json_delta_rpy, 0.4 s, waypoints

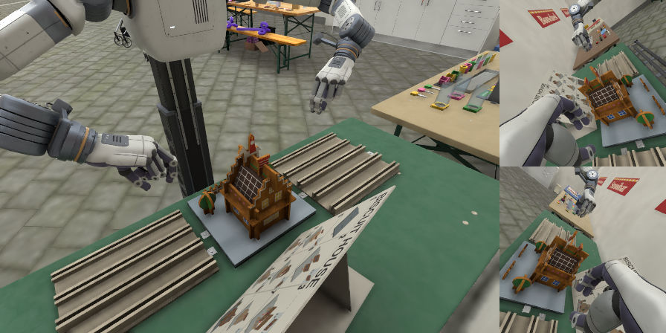R 477 -286 274, 6 21 -98, 25 94 22, 32, tips 15 23 124, 23 70 126, 7 70 126, -10 40 66, -21 39 60. L 476 197 279, 6 -21 -98, -28 94 -22, 31, tips 15 -24 124, 24 -70 125, 6 -70 125, -10 -40 66, -21 -39 59. Base. Camera 914 -356 618, -64 44 -63, 59 81 -4

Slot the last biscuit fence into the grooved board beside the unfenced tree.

{"right": {"position": {"x": -0.3, "y": 0.3, "z": 0.0}, "grip": 0.34, "thumb": {"thumb_x": 0.1, "thumb_y": 0.1, "thumb_z": 0.0}, "index": {"index_x": -0.1, "index_y": 0.8, "index_z": 0.0}, "middle": {"middle_x": 0.0, "middle_y": -0.1, "middle_z": 0.0}, "ring": {"ring_x": 0.0, "ring_y": 0.1, "ring_z": -0.2}, "little": {"little_x": 0.3, "little_y": -0.1, "little_z": -0.1}}, "left": {"position": {"x": 1.4, "y": 1.9, "z": -5.5}, "rotation": {"roll": 0.0, "pitch": 0.0, "yaw": -1.0}, "grip": 0.33, "thumb": {"thumb_x": 0.0, "thumb_y": -0.1, "thumb_z": 0.0}, "index": {"index_x": -0.3, "index_y": -0.6, "index_z": -0.1}, "middle": {"middle_x": -0.1, "middle_y": -1.0, "middle_z": 0.0}, "ring": {"ring_x": -0.1, "ring_y": -0.9, "ring_z": -0.6}, "little": {"little_x": -0.7, "little_y": -0.8, "little_z": -1.6}}, "base": {"forward": 0.0, "left": 0.8, "turn_left": 0.0}}
